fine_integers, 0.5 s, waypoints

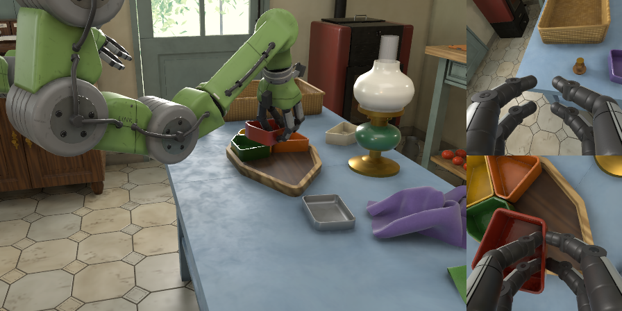R 559 -274 114, 36 9 -93, -13 -98 -14, 0, tips 18 -6 146, 18 7 146, -18 7 145, -18 -7 145. L 707 362 201, 74 -27 -62, -51 -82 -25, 17, tips 18 16 147, 18 -17 147, -18 -17 147, -18 16 147. Base. Camera -305 -678 444, 79 49 -38, 52 -85 -1
55943,-27408,11382,-29644,2378,-5386,0,1845,-618,14650,1842,722,14594,-1842,671,14530,-1842,-726,14519,70687,36226,20124,26536,-9370,13657,1701,1842,1646,14660,1842,-1655,14661,-1842,-1695,14669,-1842,1634,14668,0,0,0

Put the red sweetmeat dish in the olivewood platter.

56431,-26608,9035,-29550,2149,-5669,0,1842,2328,12679,1842,-3082,11990,-1842,-2933,12026,-1842,2957,11737,70788,36380,20003,26528,-9359,13645,1679,1842,1652,14659,1842,-1628,14699,-1842,-1713,14719,-1842,1627,14672,0,0,0
